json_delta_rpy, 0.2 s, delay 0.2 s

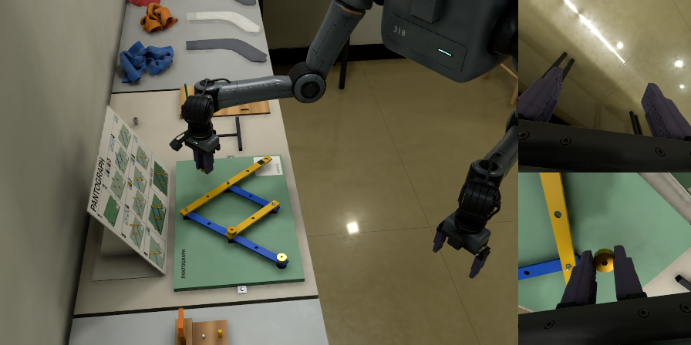R 486 -393 98, -1 0 -100, 21 -98 0, 24. L 242 308 128, 0 0 -100, 0 100 0, 94. Base. Camera 1176 670 1220, -48 -56 -67, -76 65 0

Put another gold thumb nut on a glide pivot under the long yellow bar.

{"right": {"position": {"x": 39.2, "y": 22.2, "z": -0.1}, "rotation": {"roll": 0.0, "pitch": 0.1, "yaw": 2.8}, "grip": 0.00}}
